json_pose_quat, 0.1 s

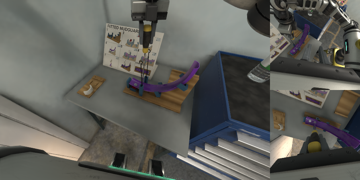R 511 31 1089, 0 0 -100, 27 -96 0, 29. L 343 144 1260, 5 -78 -63, -99 -11 6, 25. Base. Head 9 51. Camera 115 12 1265, 62 10 -78, 16 -99 0
{"right": {"position": [0.511, 0.031, 1.089], "rotation": [0.001, 0.991, 0.134, 0.000], "gripper": 0.029}, "left": {"position": [0.343, 0.144, 1.260], "rotation": [0.307, 0.680, -0.592, 0.305], "gripper": 0.025}, "base": [0.000, 0.000, 0.000], "head": [0.159, 0.892]}

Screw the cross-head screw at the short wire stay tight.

{"right": {"position": [0.511, 0.031, 1.085], "rotation": [0.001, 0.991, 0.133, 0.000], "gripper": 0.019}, "left": {"rotation": [0.307, 0.680, -0.592, 0.304]}}
